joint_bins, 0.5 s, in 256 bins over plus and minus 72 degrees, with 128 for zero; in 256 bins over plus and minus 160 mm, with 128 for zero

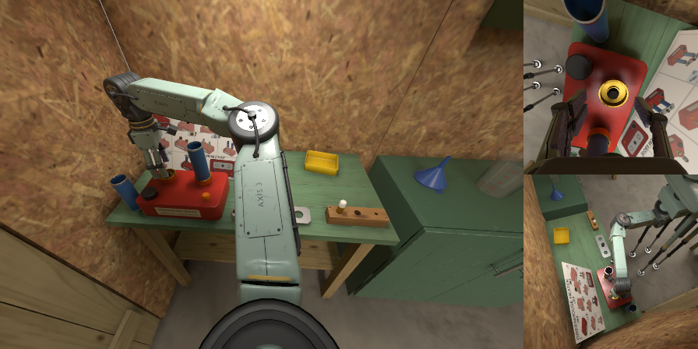R joints -2 111 -94 72 -69 93 148, 692 381 948, -1 -1 -100, 96 28 -1, 76. Torso joints 618. Base. Head 5 43. Camera 239 7 1354, 73 6 -68, 9 -100 0

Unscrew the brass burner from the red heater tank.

128 127 127 127 127 127 130 162 128 128 128 128 128 128
